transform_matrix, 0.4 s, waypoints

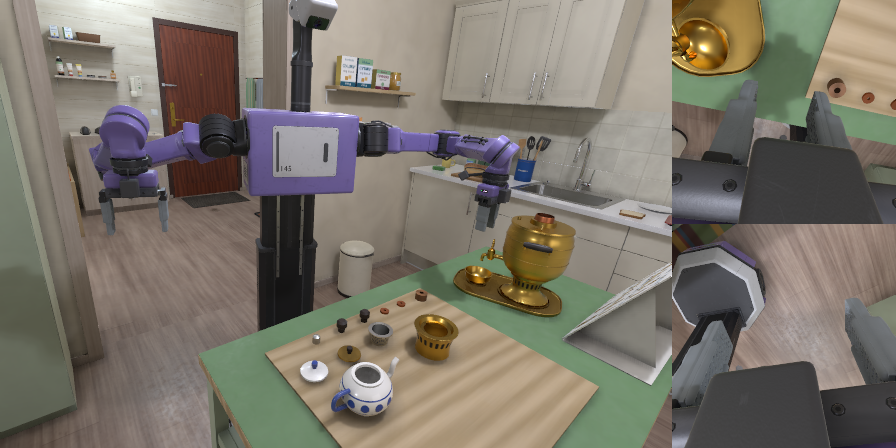R 320 -430 284, 0 0 -100, 0 -100 0, 94. L 397 472 258, 0 1 -100, 36 -93 -1, 42. Base. Camera 1149 -284 578, -88 34 -34, 34 94 6
right matrix: 1.000 0.000 0.000 0.320 0.000 -1.000 0.000 -0.430 0.000 0.000 -1.000 0.284; gripper: 0.094
left matrix: 0.933 0.360 -0.002 0.397 0.360 -0.933 0.010 0.472 0.002 -0.010 -1.000 0.258; gripper: 0.042
base: 0.000 0.000 0.000

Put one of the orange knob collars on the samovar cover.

left matrix: 0.861 0.509 -0.001 0.382 0.509 -0.861 0.000 0.347 -0.001 -0.001 -1.000 0.158
